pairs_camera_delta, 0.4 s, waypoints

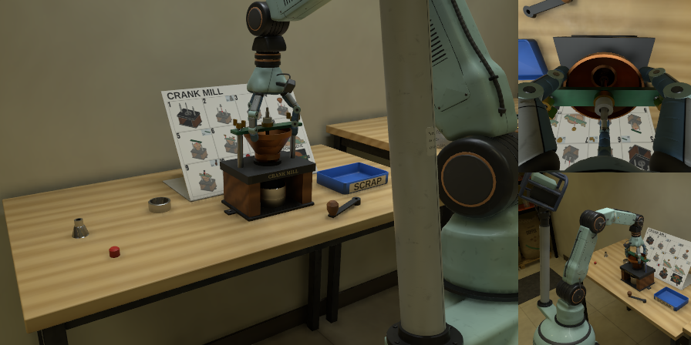R 19 -101 1082, 0 95 32, -100 1 -3, 109, tips 0 -63 147, 53 31 146, -55 31 147. Base. Camera 431, -1 -95 -31

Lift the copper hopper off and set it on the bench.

position x=+0 y=-11 z=-4 rotation rx=+0.0 ry=+0.0 rz=+0.1 grip=-15 thumb thumb_x=+0 thumb_y=+17 thumb_z=+0 index index_x=-25 index_y=-14 index_z=-2 middle middle_x=+24 middle_y=-13 middle_z=-1 | base forward=+0 left=+0 turn_left=+0.0
